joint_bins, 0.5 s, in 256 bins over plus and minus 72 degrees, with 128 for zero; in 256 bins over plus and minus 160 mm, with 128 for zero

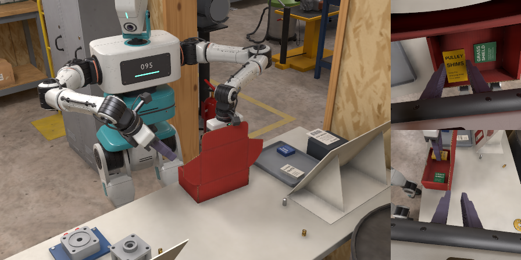R joints 101 31 -92 54 134 -85 -66, 586 -118 1085, -6 64 -77, 100 3 -6, 25. L joints 96 36 -100 99 94 -84 65, 468 156 918, 0 1 -100, 5 -100 -1, 47. Torso joints 362. Base. Camera 1652 -584 1812, -77 41 -49, 47 88 -2

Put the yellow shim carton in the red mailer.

128 128 128 128 128 128 128 49 117 122 120 121 118 141 128 123 126 128 128 128
